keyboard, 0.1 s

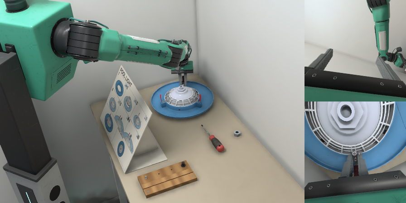R 41 1155 1769, 0 100 0, -100 0 9, 13. L -298 796 1609, 95 -27 14, 27 96 2, 110. Base. Camera 1202, -6 58 81, 99 10 0

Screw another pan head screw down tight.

R> q6
